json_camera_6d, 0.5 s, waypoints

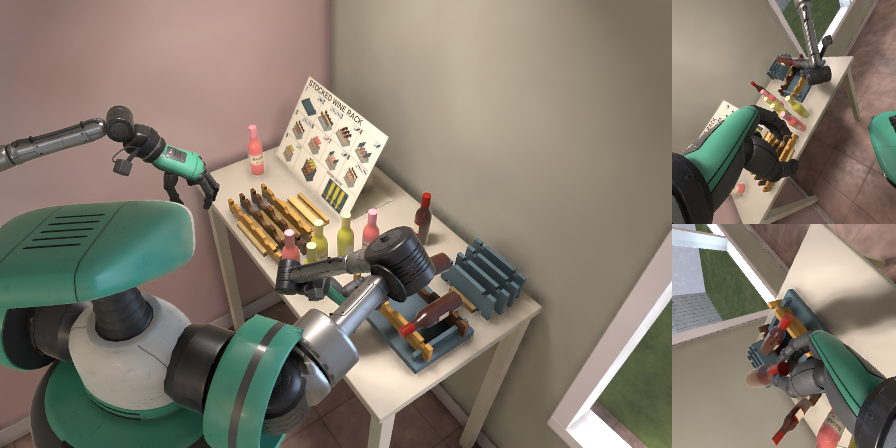R 107 138 1193, 89 -38 25, 30 91 30, 15, tips 18 33 125, 22 64 125, 4 62 123, -10 40 66, -22 39 59. L -308 -47 1133, -1 70 71, -100 4 -6, 41, tips 15 -19 124, 24 -75 125, 6 -75 125, -10 -40 66, -22 -39 59. Base. Camera 1093, 1 -71 -70
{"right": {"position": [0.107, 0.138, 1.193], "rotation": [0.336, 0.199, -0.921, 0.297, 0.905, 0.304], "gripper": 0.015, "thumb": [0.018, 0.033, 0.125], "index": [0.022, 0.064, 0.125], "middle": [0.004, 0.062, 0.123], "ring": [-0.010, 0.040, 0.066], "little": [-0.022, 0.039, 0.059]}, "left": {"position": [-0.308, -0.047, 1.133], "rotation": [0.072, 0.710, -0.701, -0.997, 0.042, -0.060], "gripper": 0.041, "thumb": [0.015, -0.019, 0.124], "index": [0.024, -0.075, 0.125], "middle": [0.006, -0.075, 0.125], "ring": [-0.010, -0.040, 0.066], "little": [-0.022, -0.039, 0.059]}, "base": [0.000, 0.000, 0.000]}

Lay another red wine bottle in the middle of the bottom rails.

{"right": {"position": [0.108, 0.159, 1.203], "rotation": [0.351, 0.108, -0.930, 0.380, 0.891, 0.248], "gripper": 0.000, "thumb": [0.019, 0.063, 0.112], "index": [0.021, 0.050, 0.120], "middle": [0.005, 0.049, 0.116], "ring": [-0.010, 0.040, 0.066], "little": [-0.021, 0.039, 0.059]}, "left": {"position": [-0.308, -0.048, 1.132], "rotation": [0.072, 0.710, -0.700, -0.997, 0.043, -0.059], "gripper": 0.041, "thumb": [0.016, -0.019, 0.124], "index": [0.024, -0.076, 0.125], "middle": [0.006, -0.075, 0.125], "ring": [-0.010, -0.040, 0.066], "little": [-0.021, -0.039, 0.059]}, "base": [0.000, 0.000, 0.000]}
